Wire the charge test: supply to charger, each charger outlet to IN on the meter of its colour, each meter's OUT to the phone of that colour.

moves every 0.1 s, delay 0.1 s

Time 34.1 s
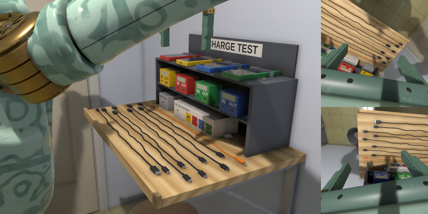C517 R512517413499600500430500572110e527481345 L458514484499600500431499572110e389471503

hold
B501504497
B504514488
R499499501 L499500501 B508528476
B511540465
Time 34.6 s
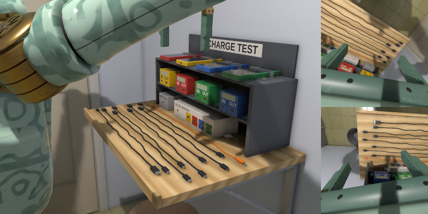C517 R511517414499600500433499574110e522481346 L459513487499600500434499575110e391471509

B514549458
B516555453
B517557451
B516554453
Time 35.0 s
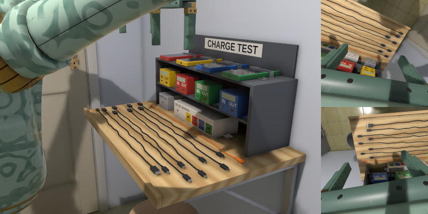C517 R503517421499600500444499583110e505481351 L462514500499600500445499583110e398471530

B515549458
B512541465
B508530474
B504515486
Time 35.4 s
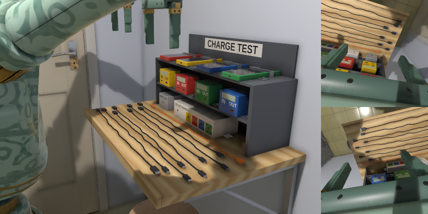C517 R499517427499600500454500589110e493481357 L466514510499600500454500589110e406471546

hold
hold
hold
hold
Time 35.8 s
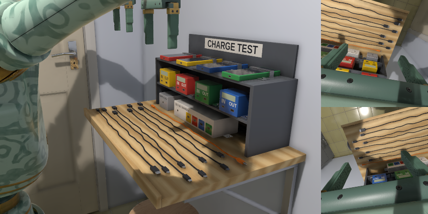C517 R499517426499600500454499589110e492481357 L467514509499600500455499589110e407471547

hold
hold
hold
R503504499499512497497 L500505501502505502497
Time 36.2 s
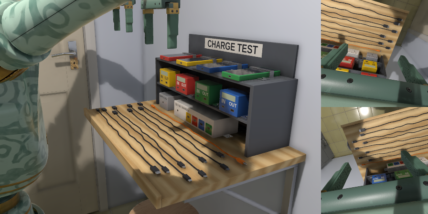C517 R499517426499600500454499589110e492481357 L467514510499600500455499589110e407471547

R507509499498526494492 L501511504505511504492
R510513498498536492500 L503515505506516505500
R511514497499542490494 L504517505507519506494
R511515496500544489500 L503519506508520506500e516513497
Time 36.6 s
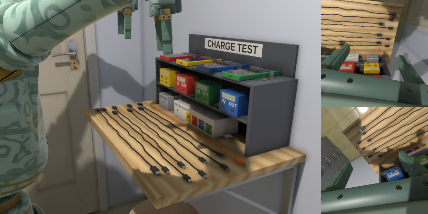C517 R503523425510599495504505600096e494483358 L468520512492599509476489597096e412474546

R512515496500544488495 L503519506508520506495
R512515497501544487500 L503518506508521507500
R512515497503544486495 L503518506508521507495
R512515496505543485500 L503518505508521508500
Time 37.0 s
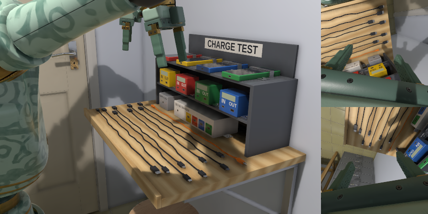C517 R508530424522596486565496576086e496486360 L470528515487596524509477597086e418479544

R512516497507542483494 L503518506508521508494e512506493
R512516497508542482500 L503518506508521508500e510504493
R512515497510541482495e504506506 L503517506508522508495e509504493
R512515497512540481500e502501504 L504517505508522509500e510507493
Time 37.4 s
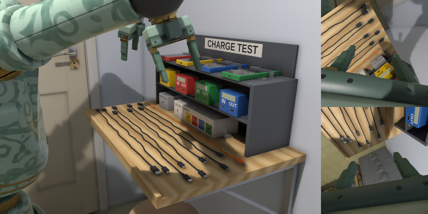C517 R514537422535591478593469520075e498490363 L471536517486591540544469585075e423482541

R513515497513539480494e501498505 L504517505508522510494e510507493
R513516497515538479500e501497505 L504517505508523510500e510507492
R513516498517537478494e501498505 L504517505508523510494e509506493
R513515498520537478500e501499504 L504516504508523511500
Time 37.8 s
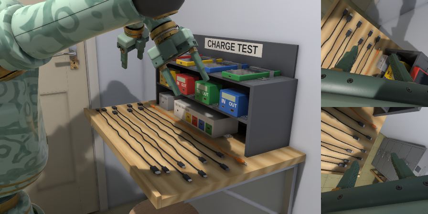C517 R520544421548583473573445460063e498489365 L473544520489583555574470560063e428485538

R513516498522535478494e501500505 L504516504508523511494
R513516498523534478500e501500505 L504517504508523511500e507514497
R513516498524532478494e502502506 L505517504508523511494e507508495
R513516498527531478500e502504504 L505515503509524512500
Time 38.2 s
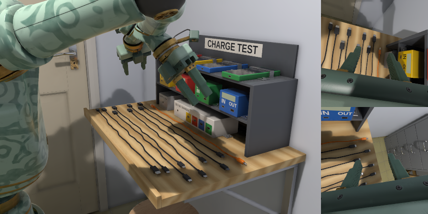C517 R526551421560575472521451416051e499489368 L476552522496574567594480527051e431490537

R514518498528530478494e504508503 L505517503509524512494
R519524499528528480500e505512507 L509524507508521511500e506523501
R525530500526526482495e506514512 L513530513507517510495e505528502
R530538500518520487500e507517518 L518538519505509507500
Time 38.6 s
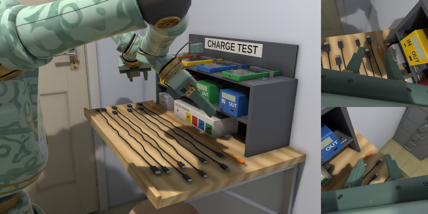C517 R535562420569566472471490405040e501494371 L480562525507566575600496494040e434501537

R533542500509513493500e508524519 L521542525502502504500
R528535501503507497500e506523514 L517536523501498501500
R520525500501504499500e504519509 L511525516500497499500
R509511500e501510505 L505511508
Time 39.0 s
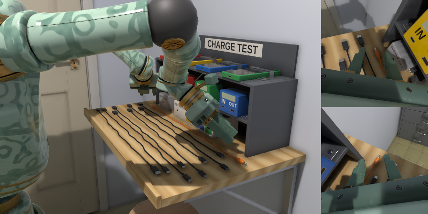C517 R547577420570564467458500409040e504503378 L487577534504564577600501494040e435518538

R502504499500500500497e500502500 L501504503500499499497
R500499500500500500497e500499499 L500499500500500500497
L499501499500500500500
hold
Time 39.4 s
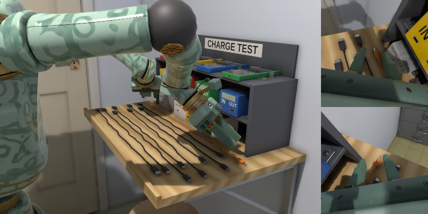C517 R548579420569564467457500410037e504504378 L488579534504564577600500494037e434519538

hold
hold
hold
hold
L503508505500500500495
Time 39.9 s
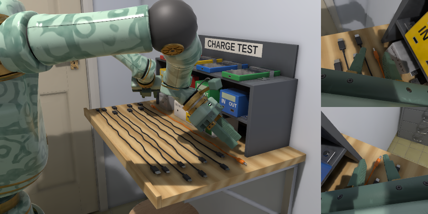C517 R548579420569564467457500410037e504504378 L488578535504564577600500494037e434519538

L505516510500501500490
L506520511
L505521510
L503518505
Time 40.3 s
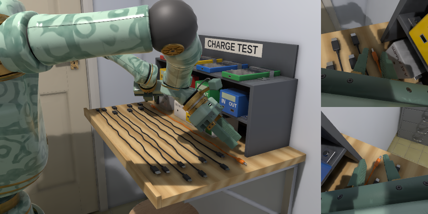C517 R548579420569564467457500410037e504504378 L490586538504564577600501494027e433526538

L501512502
L500505500
hold
hold
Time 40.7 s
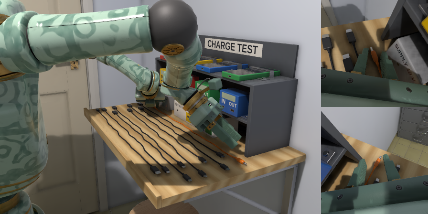C517 R548579420569564467457500410037e504504378 L490590540505564577600500494027e433529537

L500500499500501500489
hold
L500501500
hold
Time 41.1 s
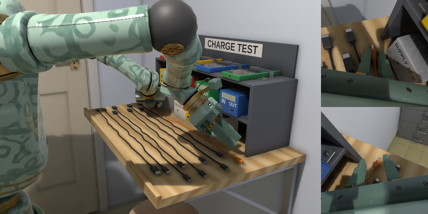C517 R548579420569564467457500410037e504504378 L491590539505564577600500493016e433529537

L499501500499500500492
L499501500499500500492
L499501500500500500495
L499501500500500500495
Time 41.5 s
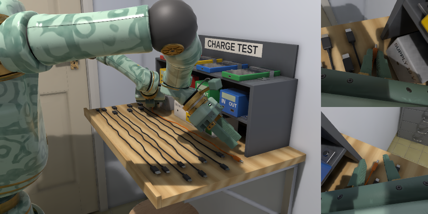C517 R548579420569564467457500410037e504504378 L491590539506564577600500493010e433529537

L501497496499500500495
L504489490
L505486489
L502492493
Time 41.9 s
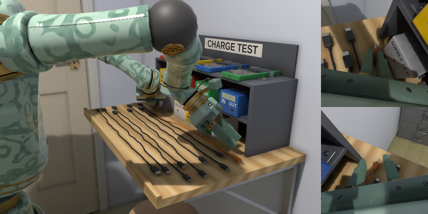C517 R548579420569564467457500410037e504504378 L492587536506565576600500492009e435527536

hold
hold
hold
R502508498501503500496
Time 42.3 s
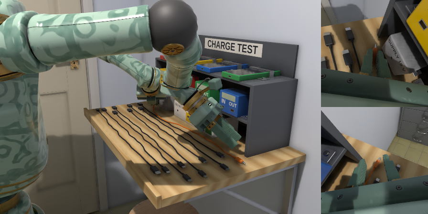C517 R548579420569564467457500410037e504504378 L492587536505565576600500493009e435527535

R505517497501507500491
R506521497500508500500
R505521498500506500500
R502517498500504500500
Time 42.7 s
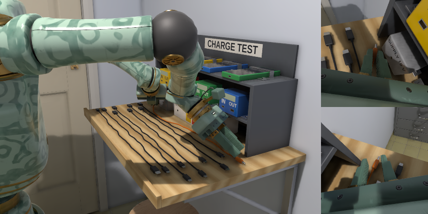C517 R550587419565564460448500415028e505511382 L492587536505565576600500493009e435527536

R500511499
R499505500
hold
hold
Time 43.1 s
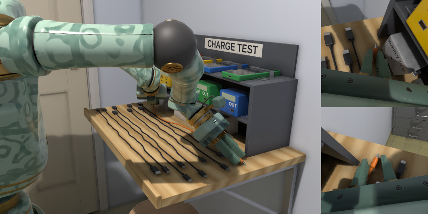C517 R551590419565564459447500415028e505513384 L492587536506565576600500493009e435527535

R499501500500500500488
hold
L500499500
R500502500
R500502500501500501484
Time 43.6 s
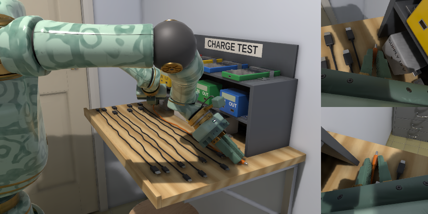C517 R550590419565564459447500415016e505513384 L492587536506565576600500493009e435527535

hold
hold
hold
hold
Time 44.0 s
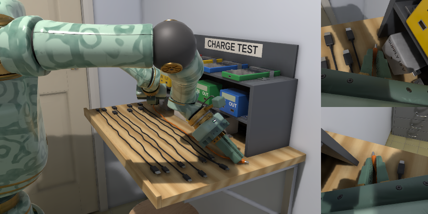C517 R550590419565564459446500416009e505513384 L492586536506565576600500493009e435527535

hold
R491490497500497500500 L493494495501502500500
R481477494500493500500 L486486489501505500500
R476463495500488500500e495461479 L483472483500511500500
R476456501500483500500e492455480 L485463479500518500500
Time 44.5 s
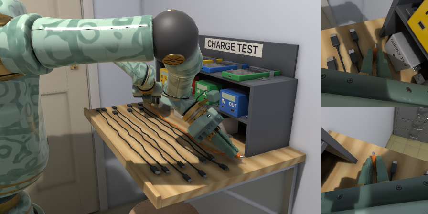C517 R544581417569564466456500410009e504504377 L488580531513564576599500483009e433521539

R480465510500483500500e492466487 L491470484500522500500
R484479517499484500500e495478497 L497482490500524500500
R487488522499487500500e497486506 L500492495500525500500e488504513
R486495525500489500500e499492512 L499499498501524500500e474516524
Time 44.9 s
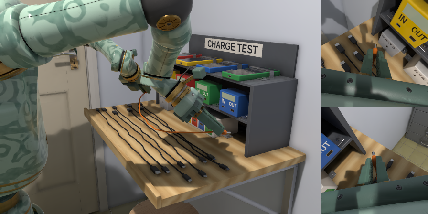C517 R536571424575564483479500402009e501493375 L485572526538564566587500450009e426518548

R484497531500489500500e500494520 L499499500500520500500e480515514
R479501538500488500500 L497501500500514499500
R476504546500486500500e499499536 L499502500500508499500
R473504552500485500500e497498540 Le495505501
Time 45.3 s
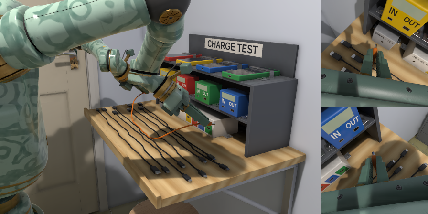C517 R528571441577564497497500400009e501491388 L485572526552564556573500432009e418522554

R471504552500484501500e496502538
R471505552500484501500e494504538
R471505553501484500500e493506537
R471505553501484500500e492509535 L499500500500501500500
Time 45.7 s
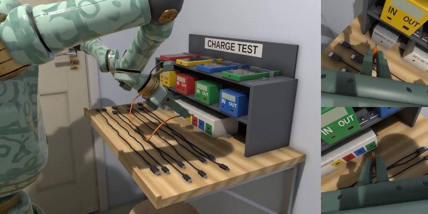C517 R515573464575564515520500402009e499492405 L485572526552564556573500432009e417523554

R474503547501485500500e491507530 L499502500500508500500
R476502540500487500500 L499506500500515500500
R476500534500489500500 L503515502500521500500
R477499527500491500500 L507522505500523500500
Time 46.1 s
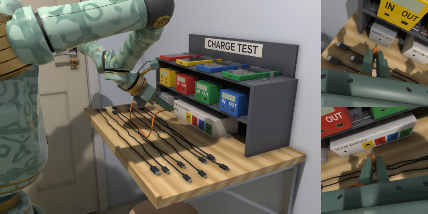C517 R505574482571564530539500408009e495495417 L486576526562565545559500419009e410524559

R482497516500494500500 L511523506500517500500
R488496505 L513521506500508499500
R494497499501499501500 L508513503500503499500
L502504501500501500500
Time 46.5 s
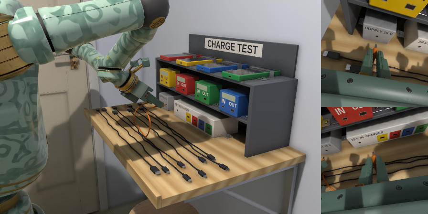C517 R499573486569564534544500410009e493495420 L490585529569564534545500410009e406527561

R500499499500500500500
hold
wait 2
L500499499
hold
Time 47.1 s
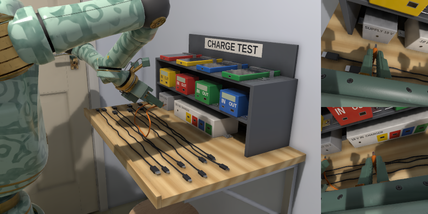C517 R499573486568564534544500410009e493495419 L490585529568564534545500410009e406527561

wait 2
L508501504
L515503507500499501500
L514502507
L509500504
